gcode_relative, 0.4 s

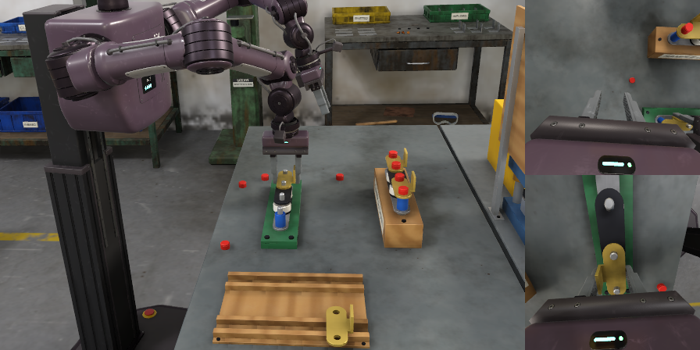R 456 31 67, 0 0 -100, -99 -17 0, 45. L 515 260 183, 34 3 -94, 11 -99 0, 41. Base. Camera 769 -1267 684, -25 87 -41, 96 26 -4

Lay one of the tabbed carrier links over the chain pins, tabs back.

T1 G91 G1 X0.3 Y0.2 Z-1.8 A-0.1 B0.1 C0.0 S58.6
